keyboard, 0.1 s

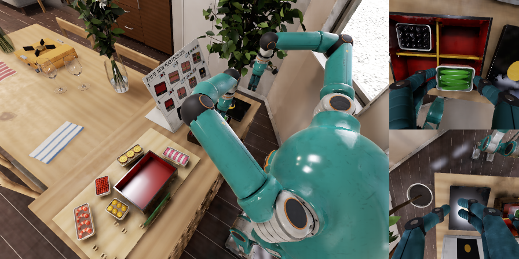R 325 633 773, 1 100 -1, -44 0 -90, 13, tips 0 -16 145, 12 15 147, -12 15 147. L 158 699 607, -1 100 -2, 43 2 90, 67, tips 0 44 145, 12 -40 146, -12 -40 147. Base. Camera 777, 4 79 61, 100 -4 0

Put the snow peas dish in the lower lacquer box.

R> x1 L> f6 x15
